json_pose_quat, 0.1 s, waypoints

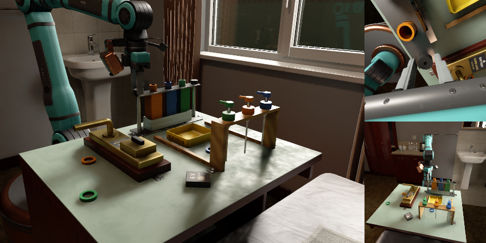R 445 66 151, -1 0 -100, 96 -28 -1, 35. Camera 1263 -512 386, -68 65 -33, 69 73 1
{"arm": {"position": [0.445, 0.066, 0.151], "rotation": [0.003, -0.800, -0.600, 0.002], "gripper": 0.035}}

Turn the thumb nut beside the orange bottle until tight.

{"arm": {"position": [0.445, 0.067, 0.151], "rotation": [0.002, -0.662, -0.749, 0.003]}}
